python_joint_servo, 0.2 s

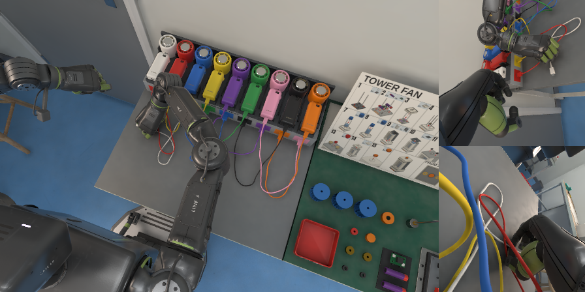R joints 82 -1 -100 50 -51 86 51, 449 74 -3, 4 25 -97, -99 17 0, 0, tips 17 40 106, 19 53 107, 6 43 73, -10 40 65, -22 39 59. L joints 125 67 -122 119 92 -44 -14, 463 232 158, 27 15 -95, -49 87 0, 10, tips 17 -29 106, 18 -65 108, 6 -43 74, -10 -40 67, -21 -39 59. Torso joints 344. Base. Camera 174 -274 951, 30 10 -95, 34 -94 1
right.servo_j([1.430, -0.019, -1.741, 0.874, -0.891, 1.504, 0.887])
right.gripper.move(0.000)
right.move_thumb(0.017, 0.040, 0.106)
right.move_index(0.019, 0.053, 0.107)
right.move_middle(0.006, 0.043, 0.073)
right.move_ring(-0.010, 0.040, 0.065)
right.move_little(-0.022, 0.039, 0.059)
left.servo_j([2.186, 1.161, -2.133, 2.083, 1.613, -0.777, -0.240])
left.gripper.move(0.010)
left.move_thumb(0.017, -0.029, 0.106)
left.move_index(0.018, -0.065, 0.108)
left.move_middle(0.006, -0.043, 0.074)
left.move_ring(-0.010, -0.040, 0.067)
left.move_little(-0.021, -0.039, 0.059)
torso.move(0.344)
base.move(0.000, 0.000, 0.000)

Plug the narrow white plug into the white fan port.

right.servo_j([1.426, -0.018, -1.744, 0.872, -0.895, 1.501, 0.882])
right.move_thumb(0.019, 0.049, 0.102)
right.move_index(0.021, 0.045, 0.104)
right.move_middle(0.006, 0.043, 0.071)
right.move_ring(-0.010, 0.040, 0.063)
right.move_little(-0.020, 0.039, 0.056)
left.servo_j([2.186, 1.160, -2.132, 2.082, 1.614, -0.777, -0.241])
left.move_thumb(0.017, -0.029, 0.107)
